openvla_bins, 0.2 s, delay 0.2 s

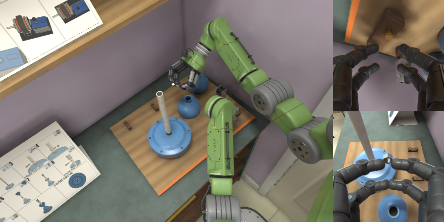R 37 -97 904, -58 77 26, -60 -62 51, 7, tips 18 -12 130, 18 12 131, -18 6 131, -18 -6 131. L 251 2 984, 32 2 95, -91 -26 32, 30, tips 19 23 147, 18 -23 147, -18 -23 147, -18 23 147. Base. Camera 1786, -12 -56 -82

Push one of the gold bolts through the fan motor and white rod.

128 128 128 128 128 128 0 128 128 128 128 128 128 128 128 128 128 128 128 132 131 141 128 129 130 59 128 128 128 128 128 128 128 128 128 128 128 128 128 128 128
